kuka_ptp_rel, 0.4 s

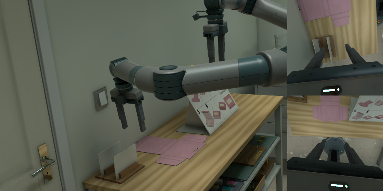R joints 112 9 -82 104 -68 96 -83, 462 59 406, 2 0 -100, 1 -100 0, 74. L joints 91 55 -90 82 97 -87 -60, 662 415 209, 1 -14 -99, -100 -5 0, 81. Torso joints 782. Base. Camera -406 1600 794, 62 -74 -28, -78 -62 -11

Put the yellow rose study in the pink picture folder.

R: PTP_REL {A1 -5.04, A2 -3.41, A3 -5.08, A4 -3.86, A5 -10.87, A6 -4.24, A7 -3.52}
R: GRIP(1.8)
L: PTP_REL {A1 -4.68, A2 -2.31, A3 0.36, A4 -7.33, A5 -1.31, A6 3.63, A7 -5.49}
L: GRIP(34.5)
